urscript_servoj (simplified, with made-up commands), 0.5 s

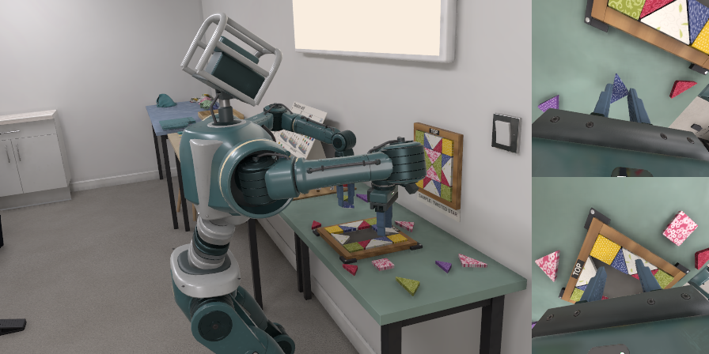R joints 98 29 -106 103 -86 77 -60, 436 -87 59, 0 0 -100, -73 -69 0, 52. L joints 95 43 -104 107 91 -79 -19, 437 172 53, 0 0 -100, -99 -13 0, 28. Torso joints 377. Base. Camera -208 -1240 628, 25 92 -29, 96 -28 -8
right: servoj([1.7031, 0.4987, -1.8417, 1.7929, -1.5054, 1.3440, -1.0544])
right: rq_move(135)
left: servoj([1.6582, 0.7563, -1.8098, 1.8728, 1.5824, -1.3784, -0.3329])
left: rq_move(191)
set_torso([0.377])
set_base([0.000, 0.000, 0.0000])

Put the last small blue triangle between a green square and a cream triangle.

right: servoj([1.7530, 0.8597, -1.8713, 1.9994, -1.5247, 1.3732, -0.8309])
left: servoj([1.6921, 0.5691, -1.7846, 1.9148, 1.6198, -1.4015, 0.6127])
left: rq_move(209)
